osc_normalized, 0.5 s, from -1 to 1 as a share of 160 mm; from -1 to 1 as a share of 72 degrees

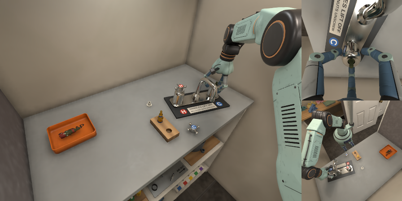R 419 -415 73, 1 0 -100, 89 -45 0, 54, tips 0 -35 147, 31 18 147, -30 17 147. Base. Camera 122 237 490, 60 -48 -64, -59 -80 5

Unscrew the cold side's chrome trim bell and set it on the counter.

[0.000, 0.000, 0.000, -0.001, 0.003, -0.827, 0.23, 0.000, 0.000, 0.000, 0.000, 0.000, 0.000, 0.000, 0.000, 0.000, 0.000, 0.000, 0.000]
